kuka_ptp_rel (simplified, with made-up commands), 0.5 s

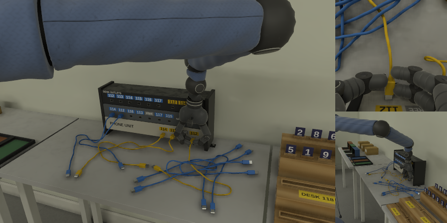R joints 90 56 -112 92 -62 0 37, 785 -453 48, 8 9 -99, 2 100 9, 5, tips 0 -17 158, 15 8 160, -15 14 161. Torso joints 722. Base. Camera -197 -680 624, 87 29 -39, 30 -95 -4

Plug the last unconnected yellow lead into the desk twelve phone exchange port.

PTP_REL {A1 -0.12, A2 -0.43, A3 0.09, A4 -0.83, A5 0.00, A6 0.29, A7 -0.31}
GRIP(0.0)
SET_thumb({thumb_x 0.0, thumb_y 6.0, thumb_z -4.0})
SET_index({index_x 0.0, index_y -4.0, index_z -3.0})
SET_middle({middle_x 0.0, middle_y -4.9, middle_z -3.0})
